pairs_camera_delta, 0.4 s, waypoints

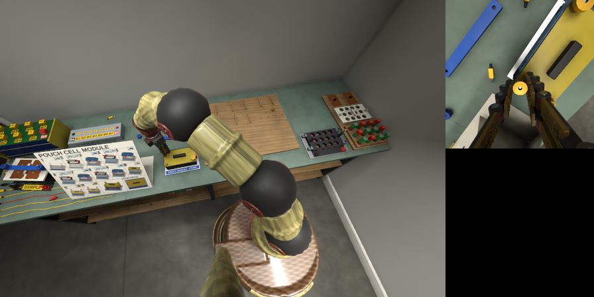R -323 12 939, -1 45 89, 75 60 -30, 22. Camera 942, 1 -45 -89

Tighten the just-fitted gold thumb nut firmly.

position x=+0 y=+0 z=+0 rotation rx=-0.1 ry=+5.2 rz=+10.1 grip=-21
